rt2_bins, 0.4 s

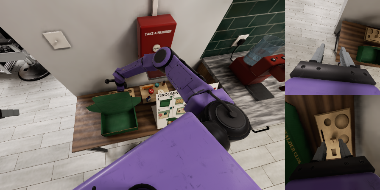R 582 -123 94, 5 16 -99, 94 -34 0, 42. L 572 385 366, 40 -14 -91, -34 -94 0, 50. Base. Head -32 60. Camera 108 -35 827, 43 -27 -86, -53 -85 0

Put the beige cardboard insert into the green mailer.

0 128 128 127 128 128 128 142 128 128 128 128 128 128 119 128 128 128 128 128
